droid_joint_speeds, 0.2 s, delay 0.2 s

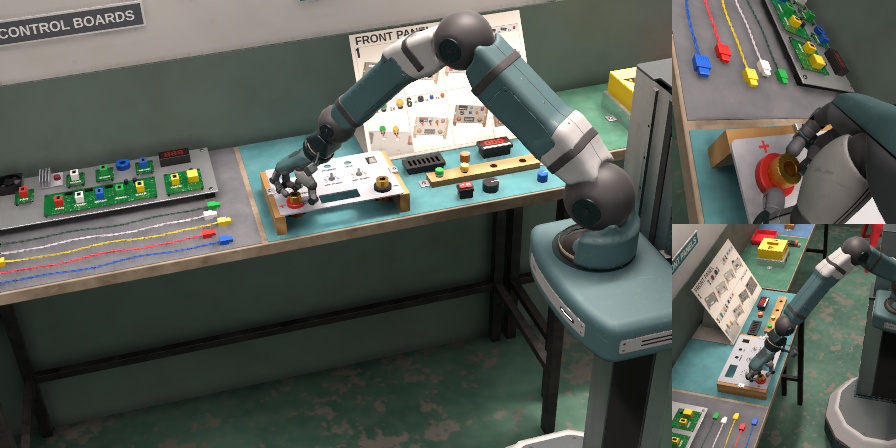R joints 49 43 93 8 0, 491 -481 57, 0 1 -100, 65 -76 0, 22, tips 17 21 107, 17 72 107, 6 44 74. Torso joints 587. Base. Camera 742 1171 1117, -16 -81 -56, -97 24 -6

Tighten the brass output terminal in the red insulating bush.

[0.00, 0.00, 0.00, 0.00, 0.00, 0.86, 0.003, 0.007, 0.000, -0.001, -0.018, 0.000, 0.000, 0.000, 0.000, 0.000, 0.000, 0.000, 0.00]
